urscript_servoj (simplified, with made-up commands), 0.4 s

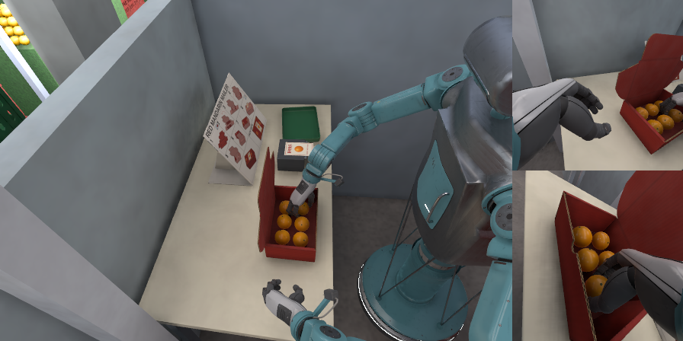R joints 59 18 -66 90 42 -69 21, 515 -8 33, -8 -7 -99, 74 66 -10, 41, tips 15 17 124, 21 73 125, 4 75 126. L joints 36 59 -19 87 101 -58 9, 543 326 164, -6 -71 -71, -100 9 0, 31, tips 15 -24 124, 21 -70 125, 5 -70 125. Torso joints 278. Base. Camera 497 624 952, 17 -65 -74, -98 -15 -10
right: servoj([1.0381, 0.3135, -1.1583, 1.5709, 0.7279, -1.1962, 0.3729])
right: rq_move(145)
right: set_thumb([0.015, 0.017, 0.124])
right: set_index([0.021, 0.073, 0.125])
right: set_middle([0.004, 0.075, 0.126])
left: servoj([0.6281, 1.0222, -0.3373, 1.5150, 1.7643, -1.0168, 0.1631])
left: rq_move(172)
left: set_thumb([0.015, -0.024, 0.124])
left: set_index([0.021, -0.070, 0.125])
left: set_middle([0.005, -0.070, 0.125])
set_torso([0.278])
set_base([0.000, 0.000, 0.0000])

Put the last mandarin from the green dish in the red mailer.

right: servoj([1.0378, 0.3149, -1.1576, 1.5738, 0.7272, -1.1967, 0.3748])
right: rq_move(146)
right: set_thumb([0.015, 0.016, 0.124])
right: set_index([0.021, 0.074, 0.125])
right: set_middle([0.004, 0.076, 0.126])
left: rq_move(173)
set_base([0.000, 0.000, -0.0001])
